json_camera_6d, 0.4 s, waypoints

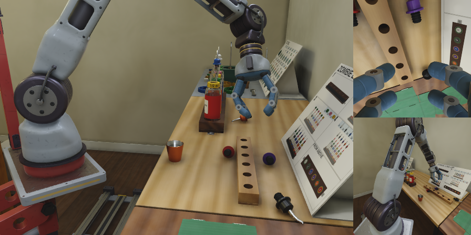R 211 -17 798, 5 98 -18, 92 -12 -38, 36, tips 18 -26 146, 18 26 147, -18 27 147, -18 -27 146. Base. Camera 400, -1 -95 -31
{"arm": {"position": [0.211, -0.017, 0.798], "rotation": [0.399, 0.142, 0.906, 0.916, -0.118, -0.384], "gripper": 0.036, "thumb": [0.018, -0.026, 0.146], "index": [0.018, 0.026, 0.147], "middle": [-0.018, 0.027, 0.147], "ring": [-0.018, -0.027, 0.146]}, "base": [0.000, 0.000, 0.000]}

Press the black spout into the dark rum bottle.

{"arm": {"position": [0.220, 0.028, 0.739], "rotation": [0.907, -0.029, 0.419, 0.417, -0.055, -0.907], "gripper": 0.036, "thumb": [0.018, -0.026, 0.146], "index": [0.018, 0.026, 0.146], "middle": [-0.018, 0.026, 0.147], "ring": [-0.018, -0.028, 0.147]}, "base": [0.000, 0.000, 0.000]}
